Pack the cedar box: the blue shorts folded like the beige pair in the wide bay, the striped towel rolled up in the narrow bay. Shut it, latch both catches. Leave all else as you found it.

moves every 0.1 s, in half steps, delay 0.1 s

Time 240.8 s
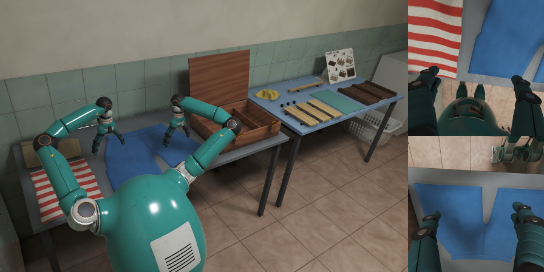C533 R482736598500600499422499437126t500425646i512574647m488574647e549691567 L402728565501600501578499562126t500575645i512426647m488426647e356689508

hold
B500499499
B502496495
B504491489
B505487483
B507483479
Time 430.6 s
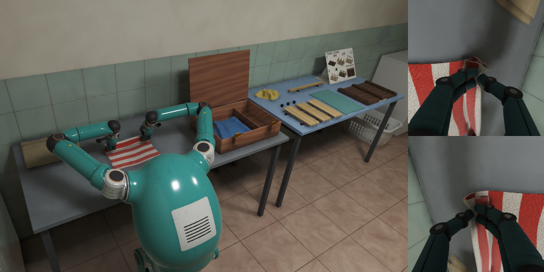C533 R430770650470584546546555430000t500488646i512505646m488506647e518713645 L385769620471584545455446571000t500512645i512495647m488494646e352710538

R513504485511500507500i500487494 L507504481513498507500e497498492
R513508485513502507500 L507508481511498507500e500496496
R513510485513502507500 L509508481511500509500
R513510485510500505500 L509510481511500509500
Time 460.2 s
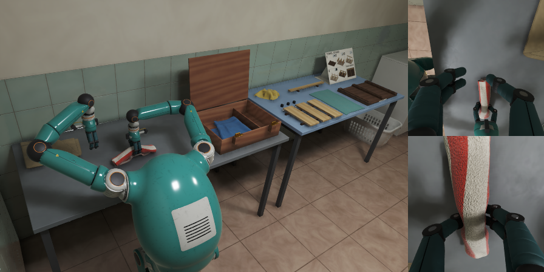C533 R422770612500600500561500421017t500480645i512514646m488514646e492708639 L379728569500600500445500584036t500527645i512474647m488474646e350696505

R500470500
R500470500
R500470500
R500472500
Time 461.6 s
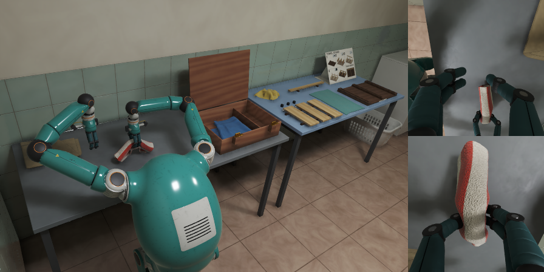C533 R422759612500600500561500421017t500480645i512514646m488514646e493703637 L379728569500600500445500584036t500527645i512474647m488474646e350696505

R504466500500506500500
R504460502502506498500e503476490
R504452502500508498500e503472488
R506450502500510500500e507474489
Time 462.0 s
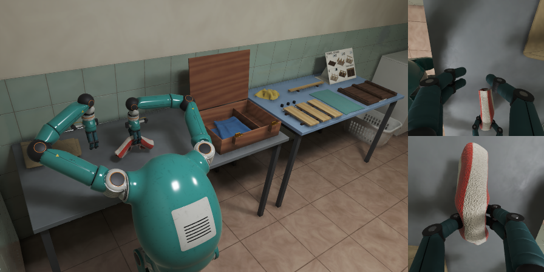C533 R423751612500600500558500419017t500480645i512514646m488514646e493698635 L379728569500600500445500584036t500527645i512474647m488474646e350696505

R508452501500514500500
R512458503500520500500
R512462505500524500500
R514466505500528500500
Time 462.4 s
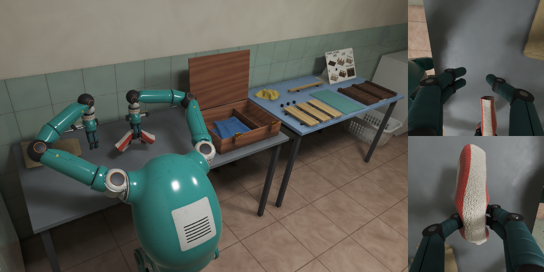C533 R425741612500600500547500412016t500480645i512514646m488514646e496694634 L379729569500600500445500584036t500527645i512474647m488474646e350696505

R516468505500530500500
R518472505500530500500
R519474507500530500500e520480493
R519476507500530500500
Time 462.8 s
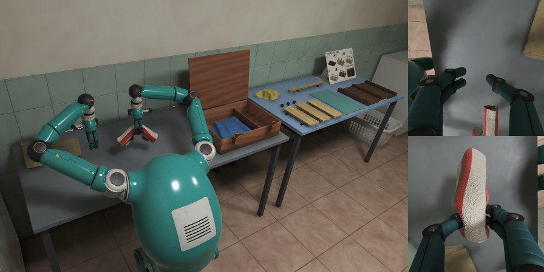C533 R429734614500600500526500404017t500480645i512514646m488514646e500690632 L379729569500600500445500584036t500527645i512474647m488474646e350696505

R517478507500528500500
R519482507500528500500
R519484507500530500500
R519484507500530500500
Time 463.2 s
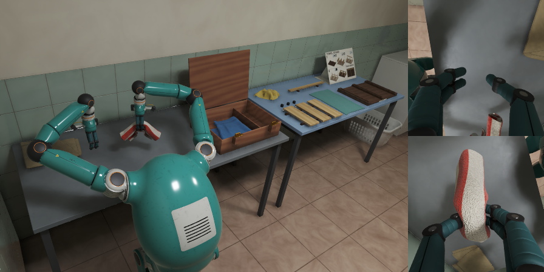C533 R433729615500600500504500400017t500480645i512514646m488514646e504687632 L379728569500600500445500584036t500527645i512474647m488474646e350696505

R519488507500530500500
R519490507500530500500e522486494
R519490507500528500500
R519490507502528500500
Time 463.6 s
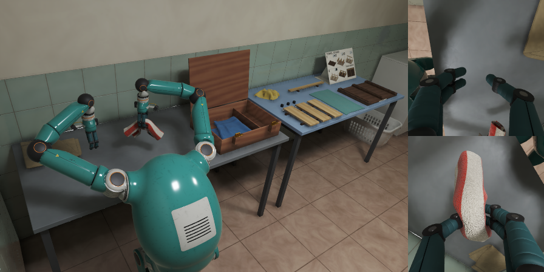C533 R437727617500600500481500402017t500480645i512514646m488514646e508685631 L379728569500600500445500584036t500527645i512474647m488474646e350696505

R519492509502530500500
R519490509500530500500
R519490507500530500500
R519492507500530500500
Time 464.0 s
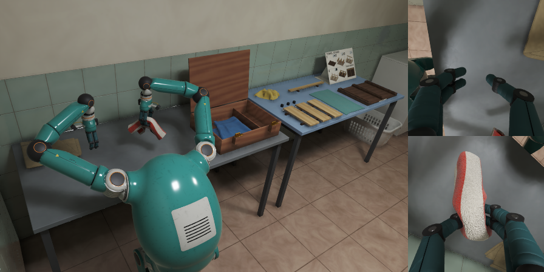C533 R441725619500600500460501408017t500480645i512514646m488514646e512684631 L379728569500600500445500584036t500527645i512474647m488474646e350696505

R519494507500528500500m500497499
R521494509500528500500
R521494509500530500500e519508507
R519494509500530500500
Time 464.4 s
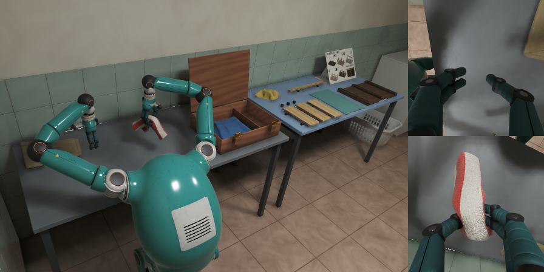C533 R445723620500600500441501420017t500480645i512514646m488514646e516684632 L379728569500600500445500584036t500527645i512474647m488474646e350696505

R517496509500528500500
R519496507500526500500
R517496507500524500500
R515498507500520500500
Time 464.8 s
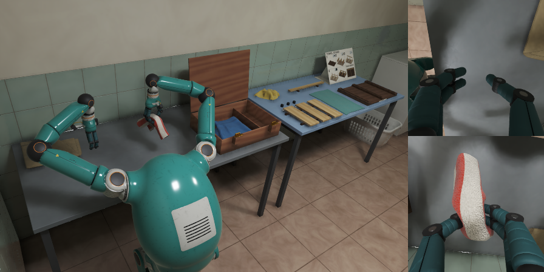C533 R449722622501600500425501434016t500480645i512513646m488514646e520685632 L379728569500600500445500584036t500527645i512474647m488474646e350696505

R510498505500516500500
R508498503500514500500
R508500503500512500500
R506500504500508500500
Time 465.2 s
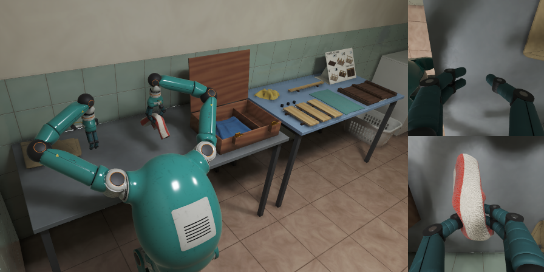C533 R451722623500600500417500444016t500480645i512513646m488514646e522685632 L379728569500600500445500584036t500527645i512474647m488474646e350696505

R502500502500504500500
hold
R500500500
hold
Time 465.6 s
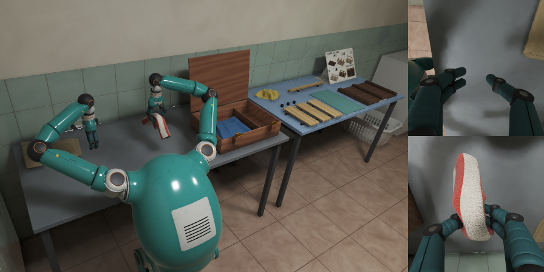C533 R452722624500600500416500446016t500480645i512513646m488514646e523685632 L379728569500600500445500584036t500527645i512474647m488474646e350696505

hold
hold
hold
hold
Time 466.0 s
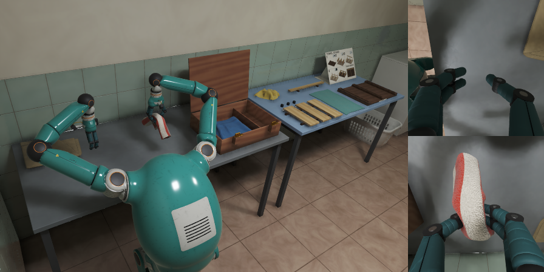C533 R452722624500600500416500446016t500480645i512513646m488514646e523685632 L379728569500600500445500584036t500527645i512474647m488474646e350696505

hold
hold
hold
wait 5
R500492498e497506508 L500492500e496502504
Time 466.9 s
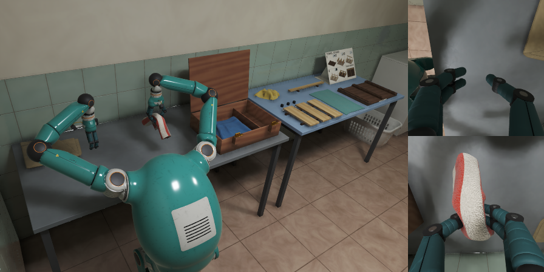C533 R452722624500600500416500446016t500480645i512513646m488514646e523685632 L379728569500600500445500584036t500527645i512474647m488474646e350696505

R502478498e487510519 L502478500502500502500e493502513
R500464500e483506521 L502464500e493492515
R500452500502502502500e479498517 L500452498e495484516
R500446498e479490511 L500446498e497478516
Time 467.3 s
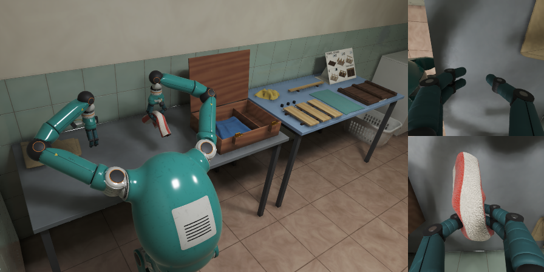C533 R452716623500600500416500446016t500481645i512513646m488514646e519686636 L380722568499600501446499584036t500527645i512474647m488474646e348694508

R500450498e480484507 L500450500e499474514
R500456500e486478503 L500458500e501470508
R502460500e494470498 L500460500e500470504
R502460500e500462494 L500458500e502470504
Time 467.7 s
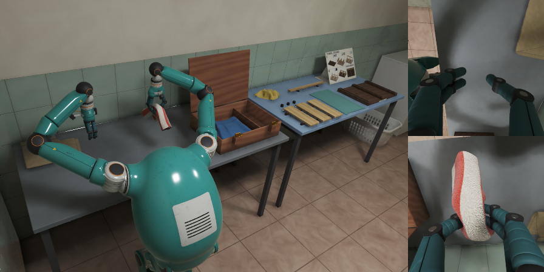C533 R452705623500600501416500446016t500481645i512513646m488514646e517681636 L380711568499600500446499584036t500527645i512474647m488474646e348688510

R500462500e502460494 L502462500e502468502
R500460500e501458492 L500460500e504462498
R500460500e501460492 L500462500e506460496
R498470500e500468494 L500470500e504468498
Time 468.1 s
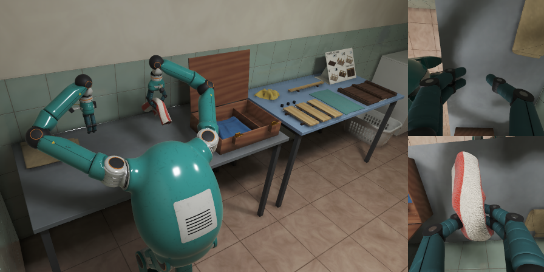C533 R452696623500600501416500446016t500481645i512513646m488514646e517672635 L380702568499600500446499584036t500527645i512474647m488474646e349679510

R498486502498500498500e502476498 L498484502e502474494
R498498504 L496498504
R498504502
L500504500498500500500
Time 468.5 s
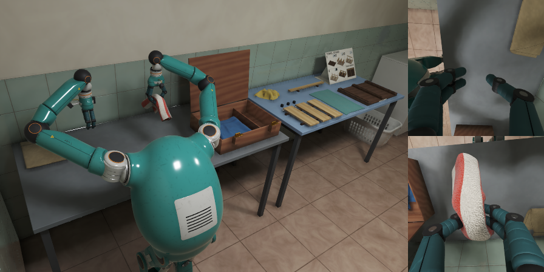C533 R452694624501600500416501446016t500481645i512513646m488514646e517669635 L379700569500600500446500584036t500527645i512474647m488474646e349677509

hold
hold
hold
hold
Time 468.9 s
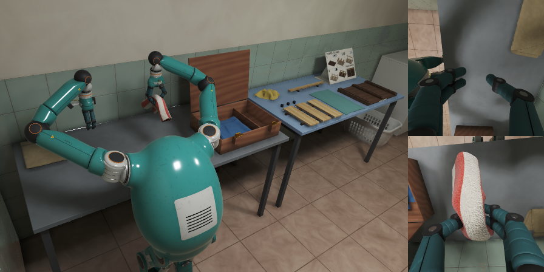C533 R452694623500600500416501446016t500481645i512513646m488514646e517669634 L379700569499600500446500584036t500527645i512474647m488474646e350676510

hold
hold
hold
hold
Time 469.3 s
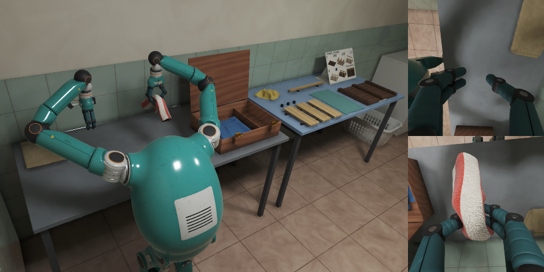C533 R452694623500600500416501446016t500481645i512513646m488514646e517669634 L379700569499600500446500584036t500527645i512474647m488474646e350676510

hold
hold
hold
hold
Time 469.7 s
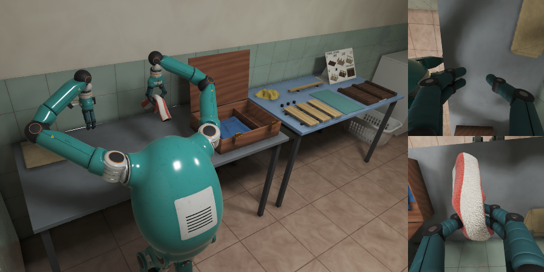C533 R452694624500600500416501446016t500481645i512513646m488514646e517669634 L379700569499600500446500584036t500527645i512474647m488474646e350676510

hold
hold
B500498500
B499496500
B499494500
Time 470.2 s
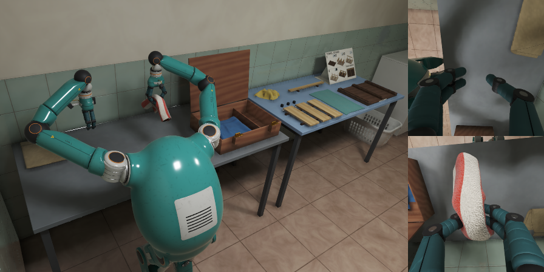C533 R453694624501600500416501446016t500481645i512513646m488514646e518669635 L380700569499600500446500584036t500527645i512474647m488474646e350676510

B499493500
B499491500
B499488500
B499486500
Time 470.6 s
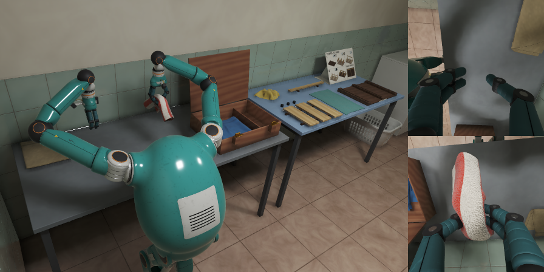C533 R456693625501600500416501446016t500481645i512513646m488514646e521669637 L383700571500600500446500584036t500527645i512474647m488474646e354676512

B498484500
B498483500
B498481500
B497479499
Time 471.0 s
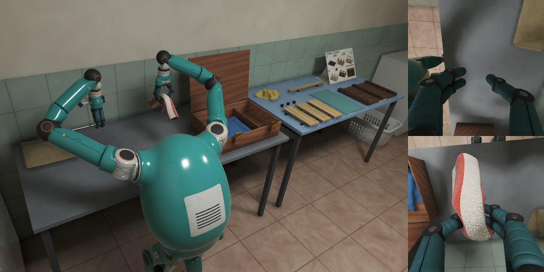C533 R463693629500600500416501446016t500481645i512513646m488514646e528669640 L390700574499600500446500584036t500527645i512474647m488474646e361676515

B497477499
B497476500
B497475500
B497473500
